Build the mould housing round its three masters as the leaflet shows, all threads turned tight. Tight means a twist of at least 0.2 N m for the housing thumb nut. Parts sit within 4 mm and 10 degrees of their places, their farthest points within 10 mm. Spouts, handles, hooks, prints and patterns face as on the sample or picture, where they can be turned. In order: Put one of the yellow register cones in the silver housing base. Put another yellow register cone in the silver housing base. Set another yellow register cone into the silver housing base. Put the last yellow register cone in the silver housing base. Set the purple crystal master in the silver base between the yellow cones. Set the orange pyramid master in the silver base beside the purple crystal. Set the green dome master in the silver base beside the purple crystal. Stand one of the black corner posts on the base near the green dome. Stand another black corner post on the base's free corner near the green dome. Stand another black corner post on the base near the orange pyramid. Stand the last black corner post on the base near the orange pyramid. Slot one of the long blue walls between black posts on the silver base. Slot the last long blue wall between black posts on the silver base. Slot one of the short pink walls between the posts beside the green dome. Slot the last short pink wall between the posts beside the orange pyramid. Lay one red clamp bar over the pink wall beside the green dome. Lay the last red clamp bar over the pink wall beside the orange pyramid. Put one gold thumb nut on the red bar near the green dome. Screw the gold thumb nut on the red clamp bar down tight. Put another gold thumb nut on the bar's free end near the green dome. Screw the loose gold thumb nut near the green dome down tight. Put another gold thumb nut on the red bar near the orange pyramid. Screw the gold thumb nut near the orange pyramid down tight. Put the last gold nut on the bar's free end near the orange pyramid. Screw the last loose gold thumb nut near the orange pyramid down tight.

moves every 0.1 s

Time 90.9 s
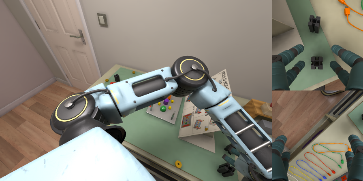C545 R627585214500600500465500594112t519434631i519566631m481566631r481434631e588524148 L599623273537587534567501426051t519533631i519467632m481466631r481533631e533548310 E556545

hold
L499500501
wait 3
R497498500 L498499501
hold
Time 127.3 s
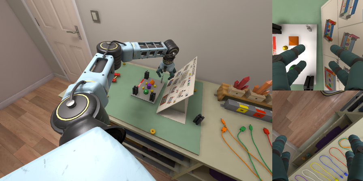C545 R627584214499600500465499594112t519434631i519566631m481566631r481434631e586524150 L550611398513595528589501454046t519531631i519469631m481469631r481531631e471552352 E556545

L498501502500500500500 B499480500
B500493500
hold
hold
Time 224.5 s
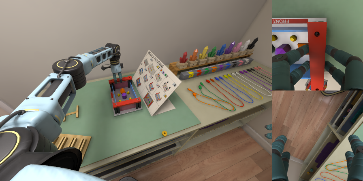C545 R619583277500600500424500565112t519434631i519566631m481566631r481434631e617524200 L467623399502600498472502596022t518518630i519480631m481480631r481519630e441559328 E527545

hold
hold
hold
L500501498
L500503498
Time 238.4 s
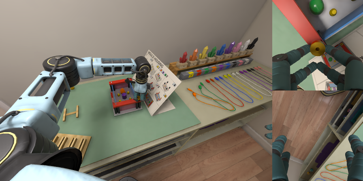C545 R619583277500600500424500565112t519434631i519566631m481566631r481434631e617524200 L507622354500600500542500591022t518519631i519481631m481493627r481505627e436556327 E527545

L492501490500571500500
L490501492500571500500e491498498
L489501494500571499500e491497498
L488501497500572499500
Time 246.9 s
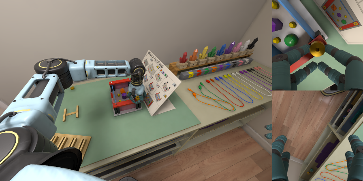C545 R619583277500600500424500565112t519434631i519566631m481566631r481434631e617524200 L501622352500600500588500452023t519519631i519480631m481492628r481508628e429557325 E527545

L491498507500567500500i501511496
L493498508501567500500t499494498i501510496m500498500r500502500
L495499509500568500500i501510497
L497499510500568500500i501510497
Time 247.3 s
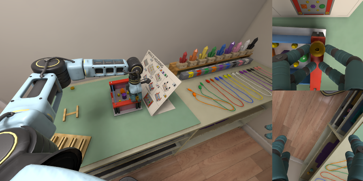C545 R619583277500600500424500565112t519434631i519566631m481566631r481434631e617524200 L498622355500600500523500403024t519519631i519480631m481490628r481510628e428556325 E527545

L499499510500568500500t500493498i501512496m500502500r500498500
L502499510500568499500t500491497i501515495m500505499r500495499
L504498509500568499500t500490496i501516494m500506498r500494498
L505498508501564500500t500491497i501515495m500503499r500497499
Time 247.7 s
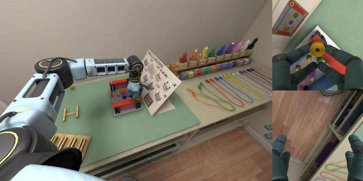C545 R619583277500600500424500565112t519434631i519566631m481566631r481434631e617524200 L499622358500600499452500412023t519519631i519480631m481492627r481507627e430557326 E527545

L504498505501544500500t500492498i501513496m500500499r500500499
L502498502501522500500t500493498i501511496m500498500r500502500
Lt500494498i501510497m500497501r500503501
Li501509497
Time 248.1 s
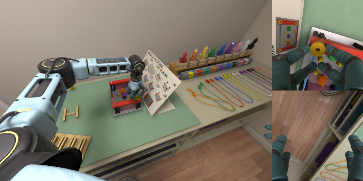C545 R619583277500600500424500565112t519434631i519566631m481566631r481434631e617524200 L500622360500600500416500446023t519520631i519480631m481491627r481508627e432557326 E527545

Lt500493498i501510497m500499501r500501501
Lt500494498i501508497m500501500
L499498500500499500500t500498499i500503499
L498498499499495500500t500501500i500499500m500499500r500501500
L496499497499476500500t500503500i500497500m500496500r500503500e499496500
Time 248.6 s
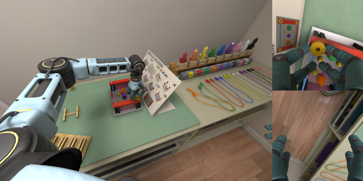C545 R619583277500600500424500565112t519434631i519566631m481566631r481434631e617524200 L500622360500600500418500442026t519521631i519479631m481490628r481510628e432557326 E527545

L493499494500455500500t500504500i500496500m500495500r500504500
L493499492500440500500
L494499490500435500500t500501500i500499500m500494501r500507501
L496500489500433499500m500492502r500508502
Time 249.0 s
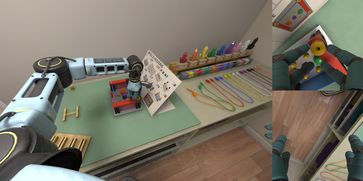C545 R619583277500600500424500565112t519434631i519566631m481566631r481434631e617524200 L498622357500600500476500403032t519524631i519476631m481485628r481515629e430556326 E527545

L498500488500433500500m500492503r500508502
L501500488500432500500m500494502r500506502
L503499489500433500500m500496501r500504501e502497501
L505499490500432500500
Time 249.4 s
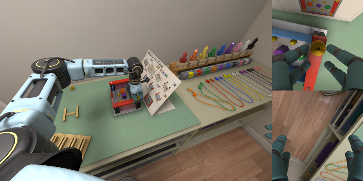C545 R619583277500600500424500565112t519434631i519566631m481566631r481434631e617524200 L499622354500600500556500417032t519524631i519476631m481478631r481522631e428556325 E527545

L507499491500432500500
L509500493500432500500
L510500495500433500500r500501500
L510500498500433500500
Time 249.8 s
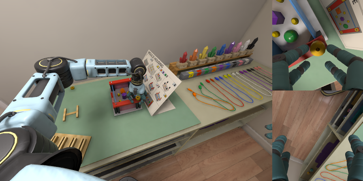C545 R619583277500600500424500565112t519434631i519566631m481566631r481434631e617524200 L502622352500600500599500486032t519524631i519476631m481477631r481523631e430556326 E527545

L510499500500433500500
L510499502500432500500
L509499504500432500500e512499503
L508500506500432500500e512497503
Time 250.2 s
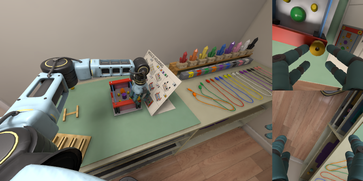C545 R619583277500600500424500565112t519434631i519566631m481566631r481434631e617524200 L506622353500600499577501564032t519524631i519476631m481477631r481523631e434557327 E527545

L506499508500432500500e510499502
L504499508500433500500e509500502
L502499509501433500500
L500500510501433500500
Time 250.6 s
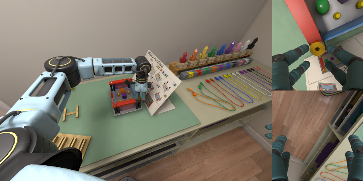C545 R619583277500600500424500565112t519434631i519566631m481566631r481434631e617524200 L507622356500600499515501599032t519524631i519476631m481477631r481523631e437556327 E527545

L498500510500432500500
L495500510500432500500
L493500508500433500500
L491499507500433500500
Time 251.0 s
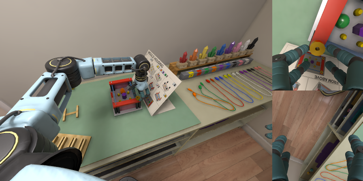C545 R619583277500600500424500565112t519434631i519566631m481566631r481434631e617524200 L506622360500600500429500570032t519524631i519476631m481477631r481523631e437557327 E527545

L490499505500433500500
L489499503500432500500
L489500501500436500500e494498499
L492500500500455500500
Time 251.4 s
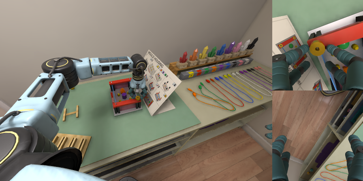C545 R619583277500600500424500565112t519434631i519566631m481566631r481434631e617524200 L502622361500600500400500498032t519524631i519476631m481477631r481523631e434557327 E527545

hold
hold
hold
hold
L499499499500501500500t499495500i500505500m500504500r500496500
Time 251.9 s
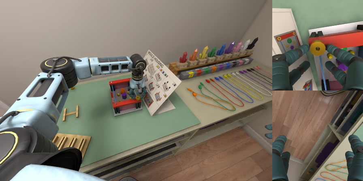C545 R619583277500600500424500565112t519434631i519566631m481566631r481434631e617524200 L502622361500600500401500487031t519524631i519476631m481477631r481523631e434557327 E527545

L500499499500506500500
L503499499500526500500t500495500i500505500r500496500
L507500498500548500500t500499500i500503499m500501500r500499500
L510500497500564500500t500495498i500509497m500506498r500493498
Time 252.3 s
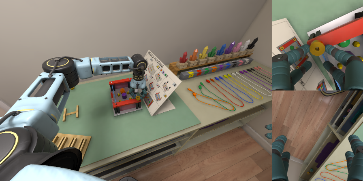C545 R619583277500600500424500565112t519434631i519566631m481566631r481434631e617524200 L504622361500600499403500524025t519520631i519479631m481481630r481520631e435557327 E527545

L510500494500570500500t500491497i500516495m500512496r500488496
L508499492500572500500t500490496i500517494m500514495r500486495
L507499490500572500500t500489496i500518493m500511496r500489496
L504499489500572500500e504498501
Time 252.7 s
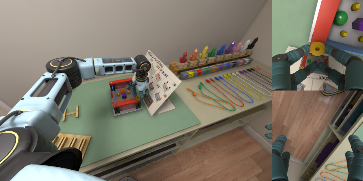C545 R619583277500600500424500565112t519434631i519566631m481566631r481434631e617524200 L507622358499600500456500590023t519519630i519480631m481493626r481507626e437557327 E527545

L502499488500573500500m500503499r500497499e500497500
L499499487500573500500i500517494m500502500r500498500e498496500
L496499487500573500500
L494499488500572500500t500490497i500516495m500501500r500499500
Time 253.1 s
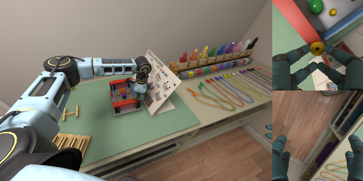C545 R619583277500600500424500565112t519434631i519566631m481566631r481434631e617524200 L507621355499600500533500594023t519519630i519480631m481493627r481507627e436556327 E527545

L492500490500572500500i500515495
L490499492499572500500t500491498i500514495m500499500r500501500
L488499494499573500500t500492498i500513496
L487500497500573500500m500498501r500502501
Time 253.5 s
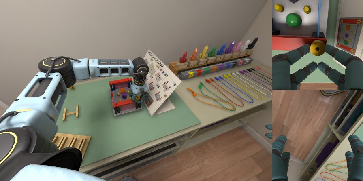C545 R619583277500600500424500565112t519434631i519566631m481566631r481434631e617524200 L504621352500600500594500533023t519519631i519480631m481492627r481508627e433556327 E527545

L487500499500573500500t500493498i500512496m500498501r500502501e489497497
L487500502500573500500i500511497m500497501r500503501
L488500504500572500500i500510497
L490500507500572500500t500494498r500502501
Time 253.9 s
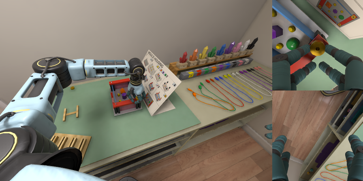C545 R619583277500600500424500565112t519434631i519566631m481566631r481434631e617524200 L500622352500600500578500438023t519519631i519480631m481490628r481510628e429556325 E527545

L492500509500572500500
L494500510500573500500t500493498i500512497m500501500r500499500
L496500511500573500500t500492498i500513496m500502500r500498499
L499500511500573500500t500491497m500503499r500497498e506498502
